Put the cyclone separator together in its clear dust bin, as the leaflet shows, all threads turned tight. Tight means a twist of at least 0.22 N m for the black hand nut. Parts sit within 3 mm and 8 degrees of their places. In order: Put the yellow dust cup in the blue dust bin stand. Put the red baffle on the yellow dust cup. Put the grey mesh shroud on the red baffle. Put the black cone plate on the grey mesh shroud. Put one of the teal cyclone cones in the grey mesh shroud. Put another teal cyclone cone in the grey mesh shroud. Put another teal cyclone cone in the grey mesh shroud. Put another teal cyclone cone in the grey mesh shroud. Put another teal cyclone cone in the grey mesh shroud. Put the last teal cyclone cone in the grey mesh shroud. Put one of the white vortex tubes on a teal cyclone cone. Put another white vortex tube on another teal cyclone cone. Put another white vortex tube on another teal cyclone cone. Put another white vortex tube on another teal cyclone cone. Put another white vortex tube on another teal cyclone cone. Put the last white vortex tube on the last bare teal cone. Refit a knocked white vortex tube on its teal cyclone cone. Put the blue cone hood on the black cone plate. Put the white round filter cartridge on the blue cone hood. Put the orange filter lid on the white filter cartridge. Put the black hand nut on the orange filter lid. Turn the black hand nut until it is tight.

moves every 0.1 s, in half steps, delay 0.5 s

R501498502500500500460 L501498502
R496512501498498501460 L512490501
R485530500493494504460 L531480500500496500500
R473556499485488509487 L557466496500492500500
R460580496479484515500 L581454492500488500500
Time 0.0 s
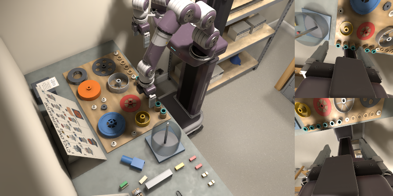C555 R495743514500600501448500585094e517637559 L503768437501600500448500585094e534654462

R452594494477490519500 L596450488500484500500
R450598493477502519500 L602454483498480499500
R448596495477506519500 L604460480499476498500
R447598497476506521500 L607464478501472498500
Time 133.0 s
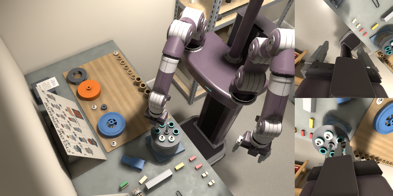C555 R513778403499600501409499541014e534670447 L604749356500600500410500544094e608640403

hold
hold
hold
R499498504
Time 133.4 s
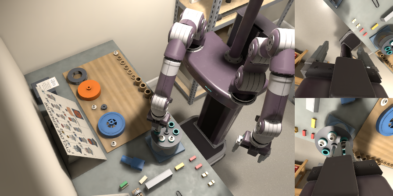C555 R515780402500600500408500540014e535672446 L604749356500600500410500544094e608640403

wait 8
R501510504
R503520505
R501524504
R501520502
hold
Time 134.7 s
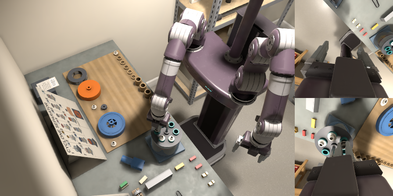C555 R515780402500600500408500540014e535672446 L604749356500600500410500544094e608640403

R501502502
hold
hold
R499500502500500500510
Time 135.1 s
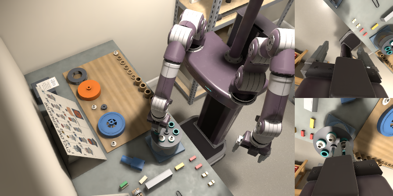C555 R515784402500600500408500540014e534674445 L604749356500600500410500544094e608640403

hold
hold
hold
R501488504
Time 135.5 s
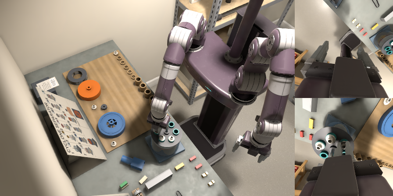C555 R515785402500600500408500540014e534675444 L604749356500600500410500544094e608640403

R501472504500498500500
R495466517500500500500
R487472542500506500500
R475488572500512500503
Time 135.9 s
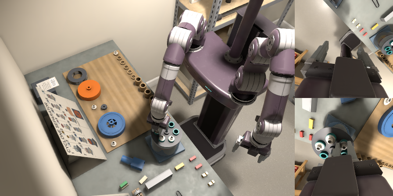C555 R515785402500600500408500540024e534675444 L604749356500600500410500544094e608640403

R468506593500520500500
R462516606500524500500
R462518608500526500500
R461518610502528501500
